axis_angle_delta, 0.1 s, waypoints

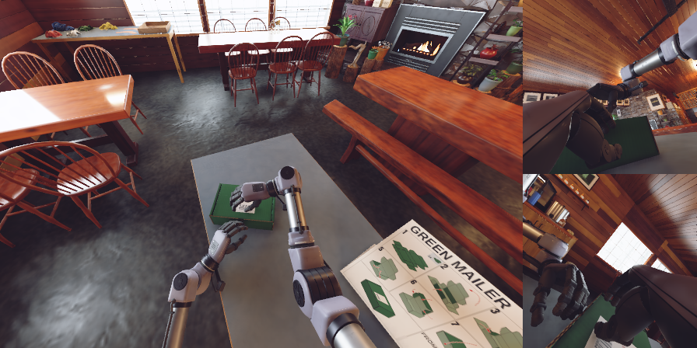R 569 86 910, -9 53 -84, -15 83 54, 36, tips 17 19 125, 23 70 125, 5 70 125, -13 71 122, -33 71 109. L 495 71 853, 59 -71 -38, -53 1 -85, 26, tips 15 -26 124, 22 -67 125, 5 -67 125, -13 -67 121, -33 -68 109. Base. Head 1 50. Camera 237 1 1511, 64 1 -77, 1 -100 0

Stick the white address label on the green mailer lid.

right position: 2.3 0.0 0.9; rotation: 0.08 0.02 -1.00 6.5; gripper: 3.7; thumb: -0.1 0.0 0.0; index: 0.0 0.0 0.0; middle: 0.0 0.1 0.0; ring: 0.0 0.1 0.0; little: 0.0 0.0 0.0
left position: -0.2 0.0 0.0; rotation: -0.98 -0.10 -0.18 0.4; gripper: 2.5; thumb: 0.0 0.0 0.0; index: 0.0 0.0 -0.1; ring: 0.0 0.0 0.0; little: 0.0 0.0 0.0
base: -0.1 0.0 0.0
head: 0.7 0.2
